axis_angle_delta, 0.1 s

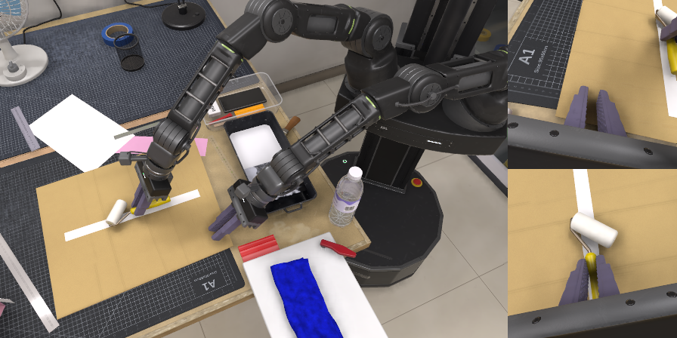R 625 -615 33, 33 -36 -87, -68 -73 4, 14. L 612 -402 23, 48 -52 -71, -74 -68 0, 16. Camera 1026 -141 949, -55 -21 -81, -36 93 0

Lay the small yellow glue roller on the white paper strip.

right position: 0.1 0.0 -0.4; gripper: 3.8
left position: 0.0 0.1 -0.4; rotation: 0.67 0.74 -0.03 0.3
